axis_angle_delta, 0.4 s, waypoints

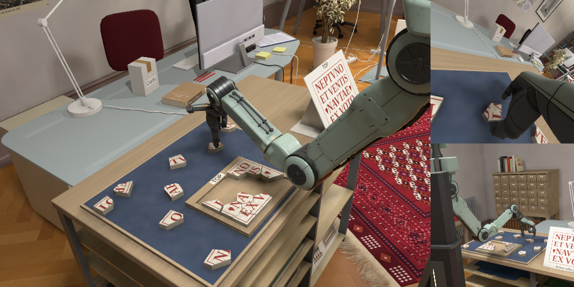R 606 -392 69, 0 1 -100, 37 -93 -1, 41, tips 19 15 149, 19 97 150, 8 52 89, -13 49 79. Base. Camera 239 681 777, 27 -79 -55, -96 -29 -5

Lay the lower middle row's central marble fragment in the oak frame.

position: -0.2 0.2 0.0; rotation: -0.01 0.01 -1.00 35.3; gripper: 4.1; thumb: 0.0 0.0 0.0; index: 0.0 0.0 0.0; middle: 0.0 0.0 0.1; ring: 0.0 0.0 0.1
base: 0.0 0.0 0.0
